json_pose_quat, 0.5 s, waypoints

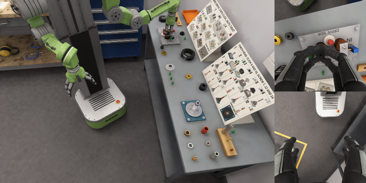R 331 -160 965, -1 0 -100, 0 100 0, 126, tips 18 -74 147, 18 74 147, -18 74 147, -18 -74 147. L 135 644 872, 0 0 -100, -77 63 0, 0, tips 19 5 146, 18 -5 146, -18 -6 146, -18 5 146. Base. Camera 953 -222 1761, -45 32 -83, 55 83 2
{"right": {"position": [0.331, -0.160, 0.965], "rotation": [0.003, 0.000, -1.000, -0.001], "gripper": 0.126, "thumb": [0.018, -0.074, 0.147], "index": [0.018, 0.074, 0.147], "middle": [-0.018, 0.074, 0.147], "ring": [-0.018, -0.074, 0.147]}, "left": {"position": [0.135, 0.644, 0.872], "rotation": [0.002, -0.429, 0.903, 0.001], "gripper": 0.000, "thumb": [0.019, 0.005, 0.146], "index": [0.018, -0.005, 0.146], "middle": [-0.018, -0.006, 0.146], "ring": [-0.018, 0.005, 0.146]}, "base": [0.000, 0.000, 0.000]}

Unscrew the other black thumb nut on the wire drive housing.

{"left": {"position": [0.133, 0.644, 0.873], "rotation": [0.001, -0.860, 0.510, 0.002], "thumb": [0.018, -0.007, 0.139], "index": [0.018, 0.015, 0.136], "middle": [-0.018, 0.016, 0.135], "ring": [-0.018, -0.015, 0.135]}}
